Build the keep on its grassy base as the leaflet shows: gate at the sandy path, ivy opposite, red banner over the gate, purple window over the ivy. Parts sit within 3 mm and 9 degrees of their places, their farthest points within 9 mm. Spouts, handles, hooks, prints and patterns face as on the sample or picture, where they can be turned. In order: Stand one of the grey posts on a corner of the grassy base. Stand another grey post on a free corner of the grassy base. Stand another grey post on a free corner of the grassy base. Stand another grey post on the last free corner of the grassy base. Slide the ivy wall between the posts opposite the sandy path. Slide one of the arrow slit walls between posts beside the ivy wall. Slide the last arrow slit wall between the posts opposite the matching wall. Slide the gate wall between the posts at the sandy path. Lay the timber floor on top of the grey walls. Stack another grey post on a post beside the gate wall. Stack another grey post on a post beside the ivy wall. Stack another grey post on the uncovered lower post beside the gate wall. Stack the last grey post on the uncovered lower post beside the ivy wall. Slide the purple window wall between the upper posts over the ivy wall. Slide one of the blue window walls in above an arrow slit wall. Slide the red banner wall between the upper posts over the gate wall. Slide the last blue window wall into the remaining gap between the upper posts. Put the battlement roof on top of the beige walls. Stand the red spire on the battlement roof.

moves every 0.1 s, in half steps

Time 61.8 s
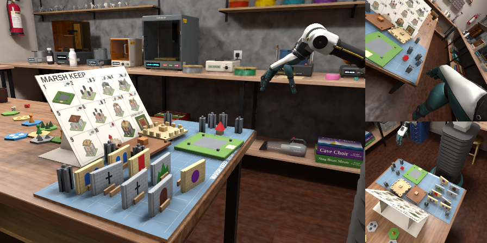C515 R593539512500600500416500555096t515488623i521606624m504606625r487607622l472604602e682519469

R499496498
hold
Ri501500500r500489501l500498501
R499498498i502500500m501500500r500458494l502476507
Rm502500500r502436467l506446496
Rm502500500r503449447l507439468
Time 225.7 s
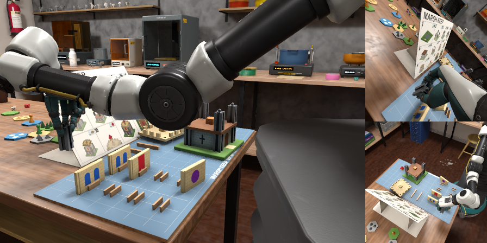C515 R427549417500600500509500600018t515529624i523563625m506563625r490541556l478541551e498517362

B500502487
B501503473
B501505458
B501506447
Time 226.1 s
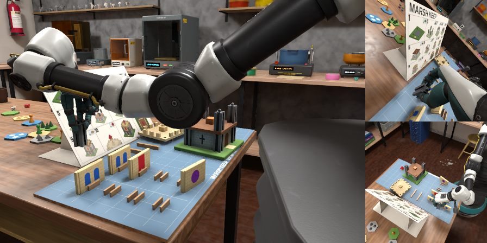C515 R436549426500600500517500599018t515529624i523563625m506563625r490542556l478542551e503517365

B501507439
B501508433
B502509428
B502508429
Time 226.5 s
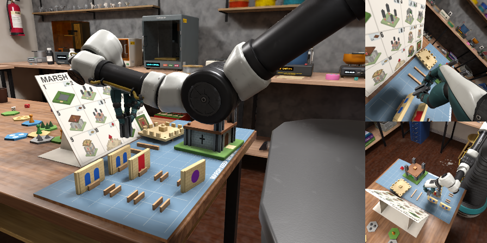C515 R464549444500600500536500593018t515529624i523563625m506563625r490542556l478542551e517517372

B502508430
B501507438
B501506446
B501505457
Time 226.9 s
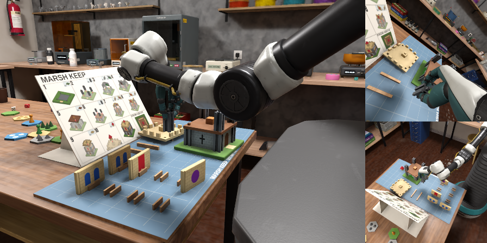C515 R494549457500600500554500584018t515529624i523563625m506563625r490542556l478542551e532517375

R501496496501500498500 B501504469
B500502484
hold
hold
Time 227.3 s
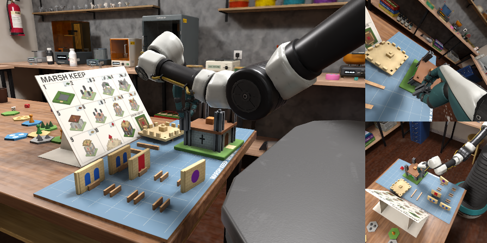C515 R503549459501600500559499581018t515529624i523563625m506563625r490542556l478542551e536517376

hold
hold
R504480507500498500500
R508466523500494500500
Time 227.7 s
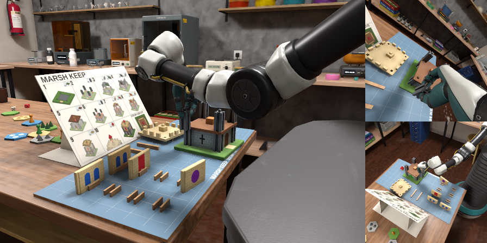C515 R503548460501600500558499581018t515529624i523563625m506563625r490542556l478542551e536516376

R515462548502490501500
R519470562502490501500
R515494548500492500500
R507514525
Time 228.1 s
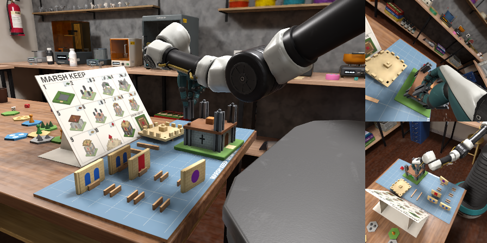C515 R506544471501600500553499585018t515529624i523563625m506563625r490542556l478542551e537509383

R504514507
R502500501502498501500
R501496496
hold
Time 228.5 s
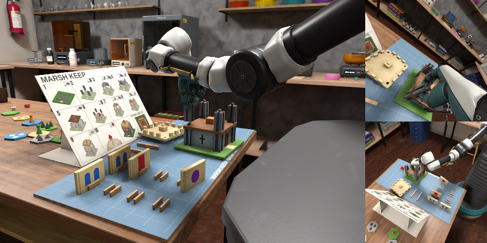C515 R507546473501600500551499586018t515529624i523563625m506563625r490542556l478542551e537509383

hold
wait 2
R501498496501500502500
R503500497503498505500
R502500499
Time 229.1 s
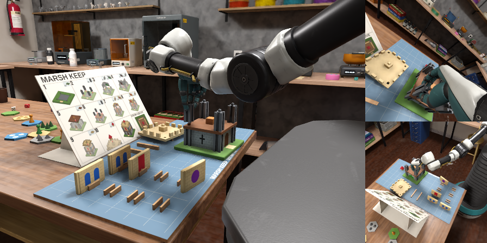C515 R507547473499600501551499586018t515529624i523563625m506563625r490542556l478542551e538511383

R502500499
R501502496
R499506496
R499510496
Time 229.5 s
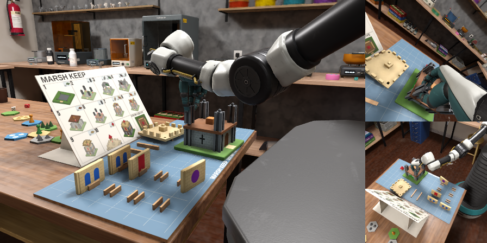C515 R507548473499600502551499586018t515529624i523563625m506563625r490542556l478542551e539511383

R499514496
hold
R501512496
hold
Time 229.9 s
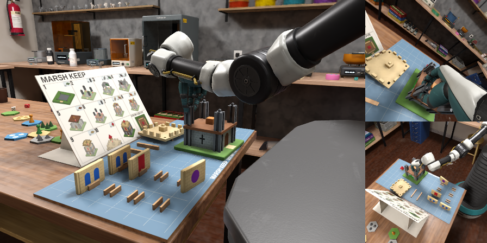C515 R507549473498600502551499586018t515529624i523562625m506562625r490542556l478542551e538511383

Rt501520493m500492497
R502512494t502524492i499488496m500490497
R500520494t503528489i499485495m500488495
R500528492t503529489m499487495
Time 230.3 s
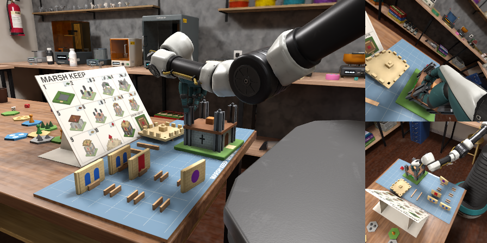C515 R507549473498600502551499586017t514530624i524562625m506563625r490542556l478542551e538511383

R498532491
R500532492
R500532492m500486494
hold
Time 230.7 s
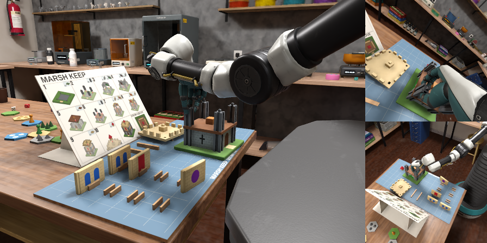C515 R507550473498600503551498586017t514530624i524562625m505563624r490542556l478542551e538511383

R498532491
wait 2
R500522494t504525490i497488495m499488495l500500501
R501512496t502512496i498497498m500497498r500500503l501499503
R501504496t501496500i500507500m500507500r500498508l501498507
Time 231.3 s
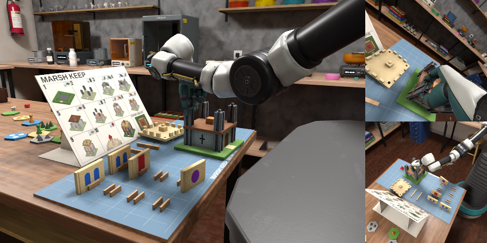C515 R507550473498600502551499586017t514530624i523562625m506563624r490542557l478541552e538511383

R501498496t501491501i500510501m500510501r500498508l500498505
R502494499t501490501i500511501m500510501r500499503
R502490499t501490501i500506500m500506501r500500502l500500502
R501480496t500497500i500502500m500502500r500500502
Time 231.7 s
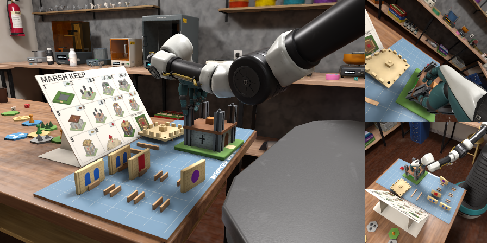C515 R507550473499600501551500586038t515520624i523574625m506573625r490541563l478540557e538511383

R502472494i500499500m500499500
R502458494500498500500m500499500l500500501
R501448490500494500500t500501500r500500501
R499450468500482500500
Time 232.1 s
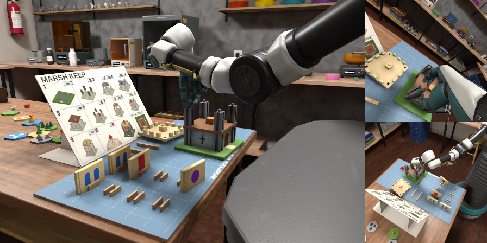C515 R507542472498600501549499587038t515520624i523573625m506573625r490540566l478540559e539511383

R500466444500470500500
R503478428500464500500l501499501
R503488426499464498500
R501494425499464498500
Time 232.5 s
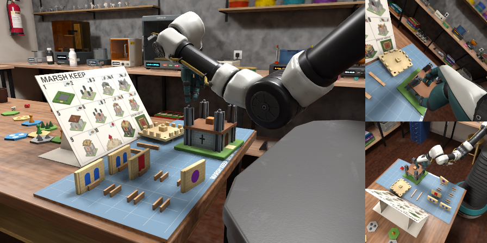C515 R507537459499600501526499596037t515520624i523573625m506573625r490540566l479539560e547523377

R499498425498464499500
R501498427500464500500
R501498425500464500500
R501496425498464499500
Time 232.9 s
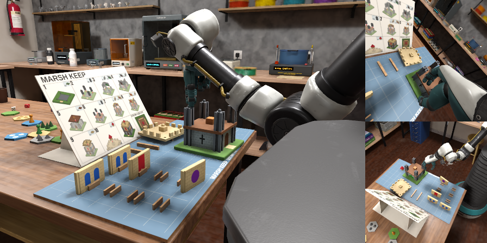C515 R507537443499600501500499600037t515520624i523573625m506573625r490540566l479539560e554532369

R501496425498464499500
R501498427498466499500
R499500425498464499500
R499502425500464500500
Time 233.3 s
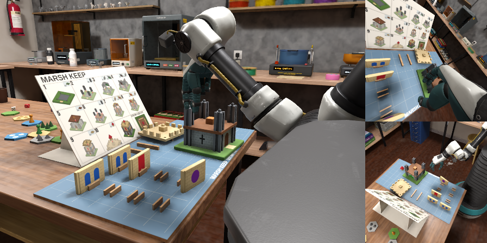C515 R508537428499600500473500596037t515520624i523573625m506573625r490540566l479539560e560538360

R501508427500464500500
R501522434500464500500
R501536440498464499500
R500550452498464499500
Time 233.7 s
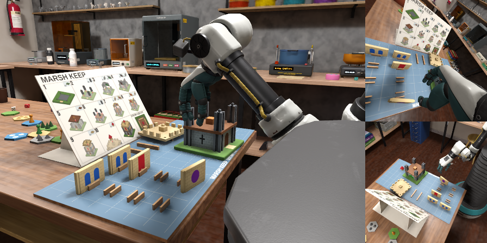C515 R508543413500600500448500585037t515520624i523573625m506573625r490540566l479539560e566543350

R500560465500464500500
R501562477500466500500
R500560487500470500500
R500552494500476500500
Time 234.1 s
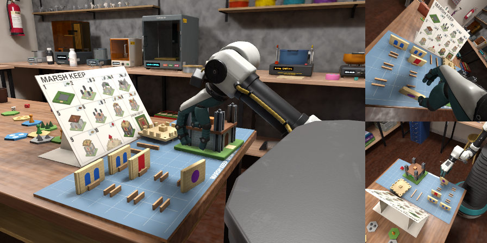C515 R508556408500600500428500569037t515520624i523573625m506573625r490540566l479539560e578546345

R499538496500484500500
R499518498
R499504498
hold
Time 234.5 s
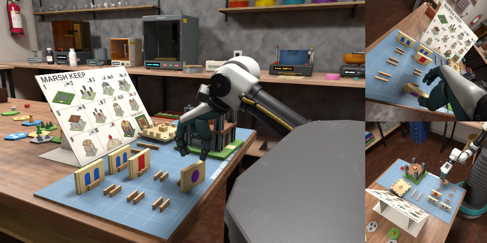C515 R508562408500600500423500564037t515520624i523573625m506573625r490540566l479539560e581546345

hold
hold
R501508498
R501520496
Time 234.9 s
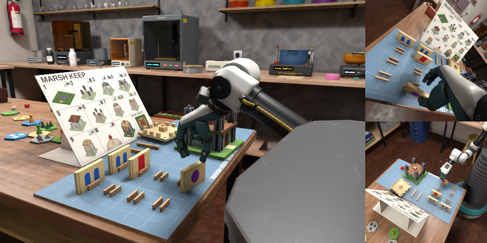C515 R508563408500600500423500564037t515520624i523573625m506573625r490540566l479539560e582546345

R501532496
R501536498
R501528498
R499516498
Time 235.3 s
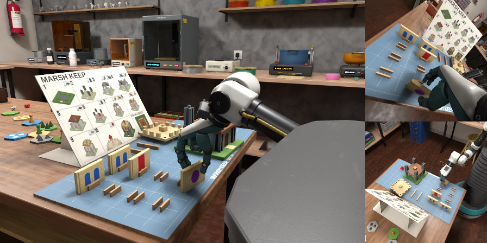C515 R508570408500600500423500564037t515520624i523573625m506573625r490540566l479539560e583546342

R499506498
hold
R501498498
hold
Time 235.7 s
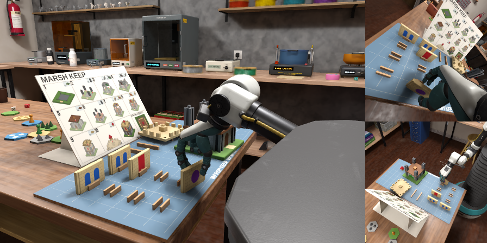C515 R508571408500600500423500564037t515520624i523573625m506573625r490540566l479539560e583546341

hold
hold
Rt500512500i500488500m500488500
hold
Rt500512500i500487500m500488500
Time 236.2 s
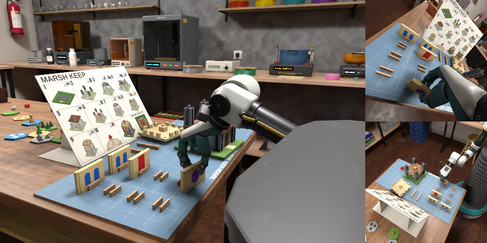C515 R508571408500600500423500564017t515530624i524562626m506563625r490540566l479539560e583546341

Ri500494500
Ri500495500m500495500
Rt500504500
Rt500505499i499496499m500498499l500500499
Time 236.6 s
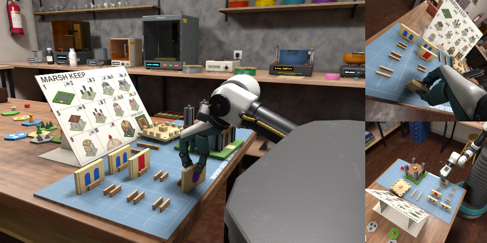C515 R508571408500600500423500564009t515534625i524558626m506558626r490540566l479539560e583546341

Rt501514495i499493497m500495497r500500497l500500498
R499486498t502518493i498491496m500492496l501500497
R499466498t502514495i499493497m500494497r500500497
R499438502i498491498m499492497r500500497l501501497
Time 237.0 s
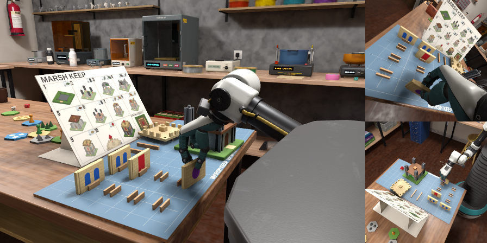C515 R508567407500600500423500564007t515536624i524557625m507558625r490540563l479539557e583546342

R500414508502498499500r500500497
R499404523503496497500i498491497r500500497l500500498
R501408544503494497500t501513496i499492497m500493497r500500497l500500498
R504422564503494497500t501511496i499493497m500495497l500500498
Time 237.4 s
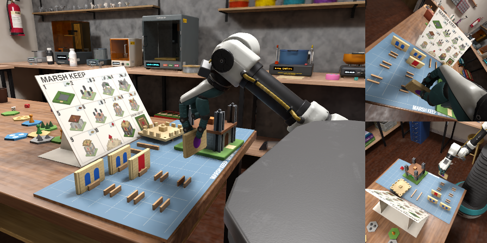C515 R509548415502600503421500562007t515535624i524556626m506557625r490540560l479539554e581542356

R506438579503496497500t501510497i499494498m500495498r500501497l500501498
R507452590503496497500t501509497i499495498l500501498
R506462593504496499500m500496498
R505466595504494499500r499501499l500501499
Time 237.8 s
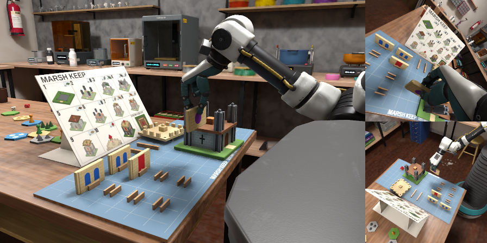C515 R510539435504600505419500559007t515534624i524557626m507557625r491541557l479540552e584531376

R506466598505494497500r499501499
R507466596505496497500
R507468596505496497500t501511497i499494498m499494498r500501499l500501499
R507468596505496497500t502512497
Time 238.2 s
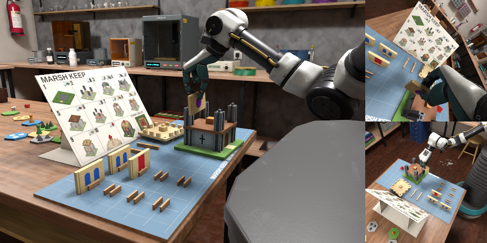C515 R512533457506600507417501556007t515535624i524557626m507557626r490542556l478542551e579521388

R507468596507496498500r500501499
R506470593507494498500t502511497
R506474592t501510497m500495497
R504488572504496499500t501508497i499495498
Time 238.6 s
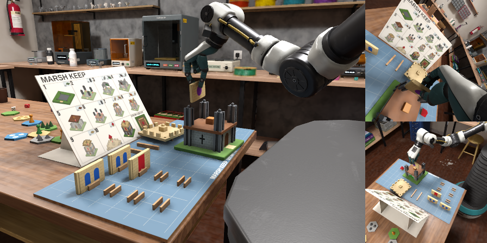C515 R513528478507599510415501553007t515535624i524557626m507557625r490543556l478542550e568509396

R502508542t501507498m500496498l500500501
R503514520504498499500i499496499m499497499r500500501
R501506504t501510497m499496498
R501498498i499495499
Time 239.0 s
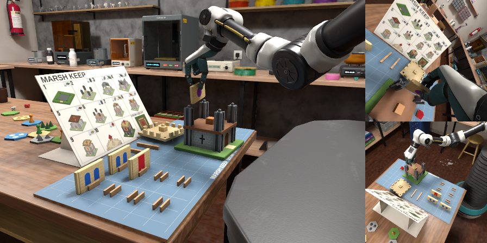C515 R514531483507599512415500552008t515534624i524557626m506557625r490543557l478542551e564505397

R499496496i499494498
R499496496t501509498r500501499
Ri499495498
hold
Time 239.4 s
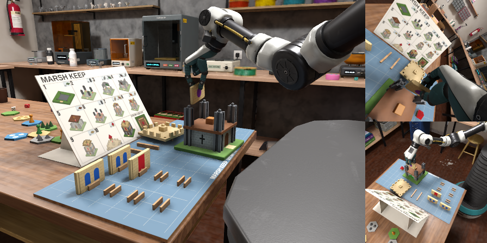C515 R513531483507599512415500552007t515534625i524556626m506557625r490543556l478542551e564506397

Rt501508497m500497498
Rt501507498i499496499m500497499r500499501
Rl501499501
Rt501509498
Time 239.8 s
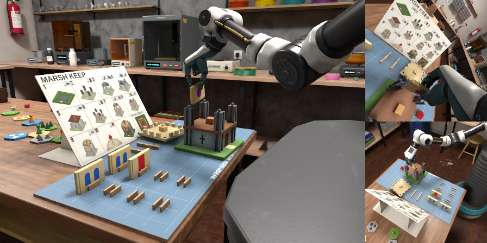C515 R513531483507599512415500552008t515534625i524557626m506557626r490542557l478541552e564506397

Ri499495498m500496498l501500500
Rt501508498
Rt501506498i499496498
R502494494m500497499r500500501l500499501
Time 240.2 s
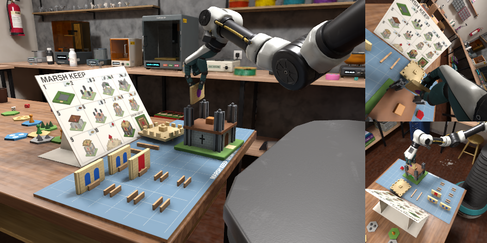C515 R513531483507599512415500552008t515534625i524557626m507557625r490542557l479542552e564506397

Rt500506498i499497499
Rt501508498i499496499
Rt501509497i499495499m499496498
Rr500500499l500501499
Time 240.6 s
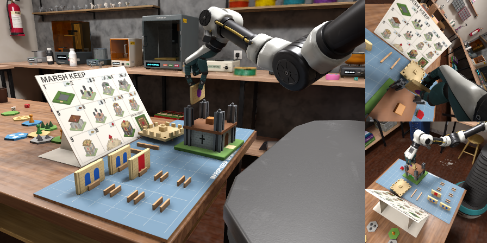C515 R514531483507599512415500552008t515534624i524557626m506557626r490542558l478541553e564506397

R497500497501504496500
R494504498502506492500
R495508496
R499508498t501509498r499501499
